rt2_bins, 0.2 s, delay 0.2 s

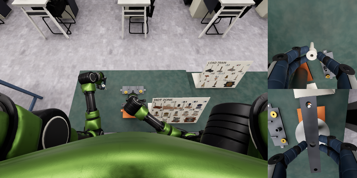R 301 6 211, 0 0 -100, -100 -1 0, 23, tips 0 -19 144, 12 21 146, -12 21 146. L 459 248 220, 0 0 -100, 93 -36 0, 15, tips 0 17 145, 12 -15 147, -12 -15 146. Base. Head 0 66. Camera 92 0 968, 41 0 -91, 0 -100 0

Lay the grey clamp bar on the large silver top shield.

0 128 128 125 128 128 126 238 128 128 128 128 128 128 128 128 128 128 128 128 128 128 128 255 128 128 128 128 128 128 128 128 128 128 128 128 128 128
